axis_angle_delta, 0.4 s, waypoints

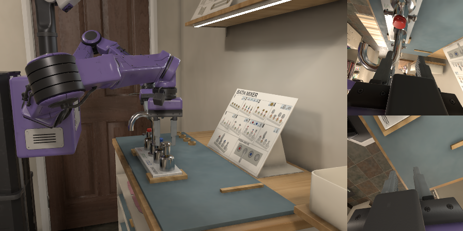R 392 -295 169, 0 0 -100, 98 -19 0, 34. L 425 75 181, 4 -73 -68, 100 5 0, 47. Base. Camera 226 -1140 395, 22 96 -17, 98 -22 -1

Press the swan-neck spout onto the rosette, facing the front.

right position: 0.0 -0.1 0.0; rotation: 0.95 -0.30 -0.01 0.1
left position: 2.7 2.6 2.9; rotation: 1.00 0.06 0.03 12.4
base: 0.0 0.0 0.0
